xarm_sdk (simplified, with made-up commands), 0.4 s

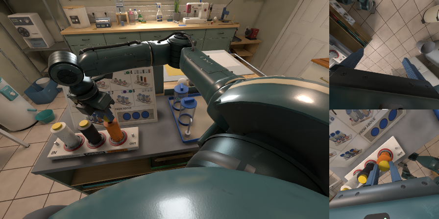R 447 -115 1062, 8 -15 -99, -89 -46 0, 29. L 330 419 1206, 0 0 -100, 0 100 0, 110. Base. Head -45 46. Camera 86 -57 1403, 49 -49 -72, -71 -71 0
right.set_servo_cartesian([447.5, -115.2, 1062.0, -179.9, -9.7, -62.7])
right.set_gripper_position(222)
left.set_servo_cartesian([329.9, 418.9, 1206.5, -180.0, 0.0, -179.9])
left.set_gripper_position(850)
base.move(0.0, 0.0, 0.0)
head.move(-44.9, 45.7)

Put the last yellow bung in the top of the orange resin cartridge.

right.set_servo_cartesian([448.1, -116.4, 1058.6, -180.0, -9.7, -62.7])
right.set_gripper_position(181)
left.set_servo_cartesian([330.1, 418.9, 1206.2, -180.0, 0.0, -179.9])
head.move(-44.8, 45.7)
